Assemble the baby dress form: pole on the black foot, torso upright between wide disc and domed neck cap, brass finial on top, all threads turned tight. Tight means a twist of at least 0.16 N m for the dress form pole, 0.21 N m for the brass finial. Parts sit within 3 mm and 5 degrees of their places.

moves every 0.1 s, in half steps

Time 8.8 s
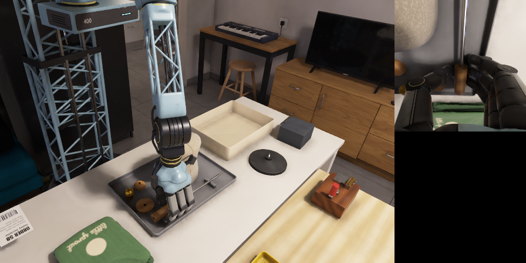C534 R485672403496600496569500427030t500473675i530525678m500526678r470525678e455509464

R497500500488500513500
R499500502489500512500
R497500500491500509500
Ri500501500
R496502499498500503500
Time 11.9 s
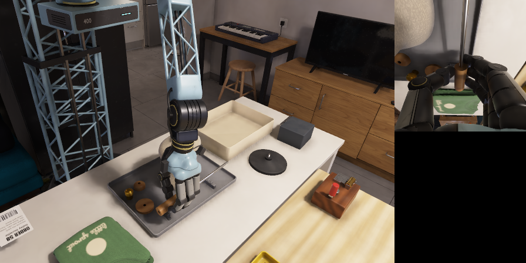C534 R491660401489599490570500428022t500477675i530510678m500523677r470522678e464503474

R585464522520490482500e507494510
R595476536525486476500t500517494i500491496e498504496
R595486546531484471500e488520479
R597490547535482468500
R593490545541480468500
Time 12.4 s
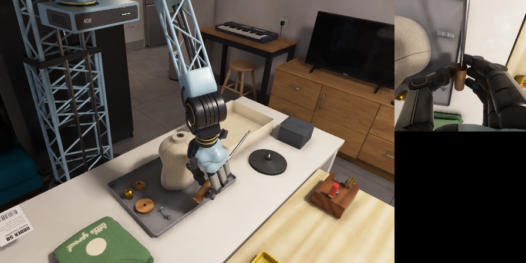C534 R516654412510598514579501439022t500477675i530510677m500523677r470522678e456502466

R591490545542480469500
R585490546542480469500
R583492550544480470500
R571494549541484473500
R559496545539488476500
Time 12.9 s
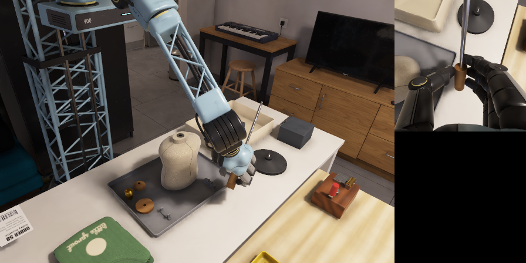C534 R538651425526583550588501453022t500477675i530510677m500523677r470522678e450524457

R552494545536492477500e530636524
R547496548535496478500
R544496552536500481500
R542496558536504481500
R547494571541512478500
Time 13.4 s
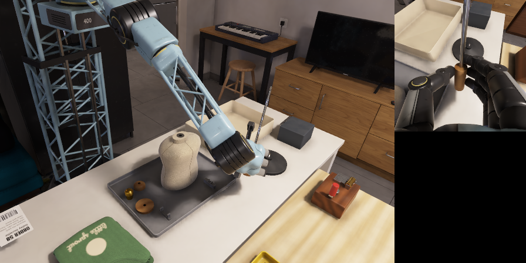C534 R550649436535562570589501455022t500477675i530510677m500523677r470522678e450551459

R556494582543518474500
R562494589540524475500
R563492590535526476500
R559488586528524478500
R551494576523520482500
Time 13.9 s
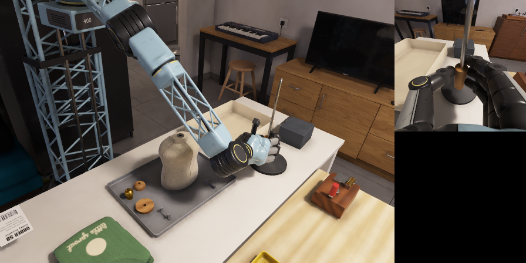C534 R569646460560526576579500438022t500479675i530507676m500524678r470520677e448556459

R543496563517516487500
R531502547511510491500i500496499m500485496
R515508528t500511496i500498500m500482495r500498500
R503514512
R499510504i500498500m500480494r500499501
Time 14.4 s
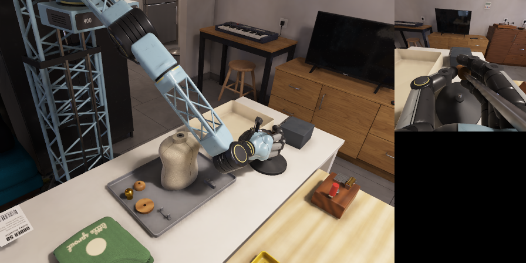C534 R575647469565518574575500434022t500483674i530500674m500528679r470512675e449559460

hold
hold
hold
R494496498496502502500
R492494497493502507500
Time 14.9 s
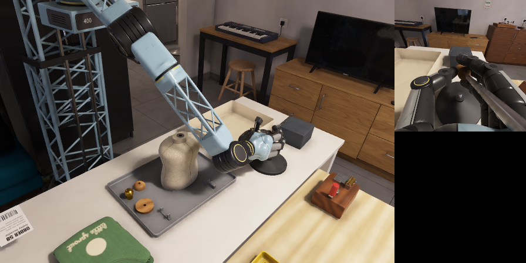C534 R575647469566520573574500433021t500483674i530499674m500528679r470511675e448558460

R492490494487502511500
R492490497482502514500i500499500m500479494r500499500
R492486497477502518500
R493482500472502522500e550408526
R494482501469502522500e561404539
